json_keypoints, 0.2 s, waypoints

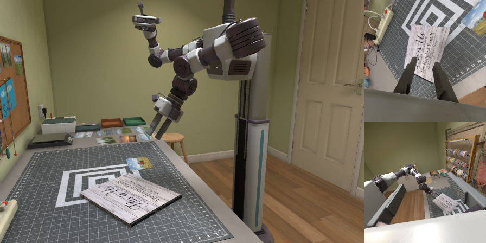R 439 -94 662, 7 99 -7, 100 -7 4, 104. L 515 302 194, 56 2 -83, -75 -43 -51, 38. Camera 718 1201 455, -32 -92 -22, -94 33 0
{"right": {"points": [430.6, -213.5, 670.6, 377.2, -90.0, 659.1, 500.8, -98.3, 664.6]}, "left": {"points": [448.6, 299.1, 293.7, 493.8, 289.3, 179.2, 536.9, 314.1, 208.8]}}

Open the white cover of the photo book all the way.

{"right": {"points": [430.8, -214.0, 670.3, 377.3, -90.5, 659.0, 500.9, -98.7, 664.6]}, "left": {"points": [464.7, 262.6, 244.1, 508.3, 268.5, 128.7, 550.1, 292.9, 160.3]}}
